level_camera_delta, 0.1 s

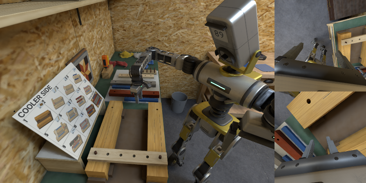R 5 583 695, 7 100 -4, -45 0 -90, 41. L 289 348 183, 0 100 0, -86 0 51, 110. Base. Camera 737, -1 60 80, 100 1 0

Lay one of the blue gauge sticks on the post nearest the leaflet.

R487515550502486503500 B500500500
